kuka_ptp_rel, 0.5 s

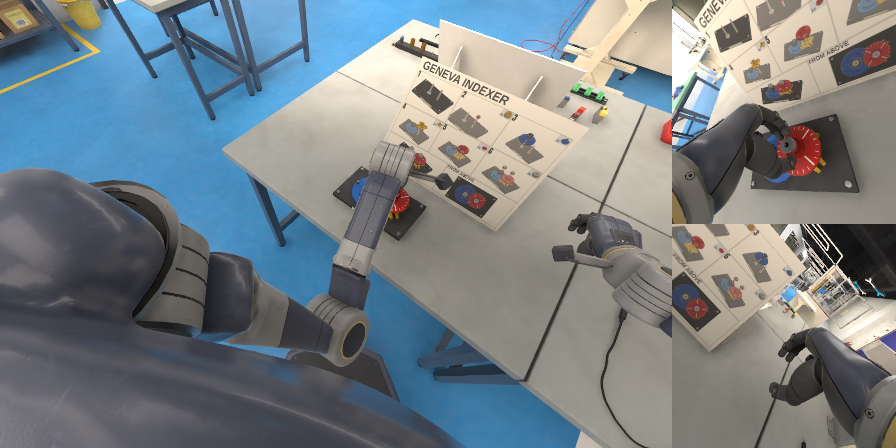R joints 71 85 -118 103 9 -35 82, 550 -328 136, 34 -9 -94, 94 2 34, 43, tips 15 18 124, 24 76 125, 6 76 125, -10 40 66, -22 39 60. L joints -56 36 53 89 -31 -73 3, 549 73 93, -1 -1 -100, -100 -7 1, 31, tips 15 -24 124, 24 -70 125, 7 -70 125, -10 -39 65, -21 -40 58. Torso joints 596. Camera 93 27 661, 45 22 -87, 43 -90 0

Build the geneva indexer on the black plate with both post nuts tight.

R: PTP_REL {A1 -0.05, A2 0.02, A3 0.02, A4 0.07, A5 0.01, A6 -0.12, A7 0.00}
R: GRIP(43.3)
L: PTP_REL {A1 1.68, A2 14.53, A3 -1.43, A4 -23.51, A5 -38.72, A6 -15.41, A7 65.04}
L: GRIP(31.7)
L: SET_ring({ring_x 0.0, ring_y -1.0, ring_z -0.1})
L: SET_little({little_x 0.3, little_y 0.1, little_z 1.0})
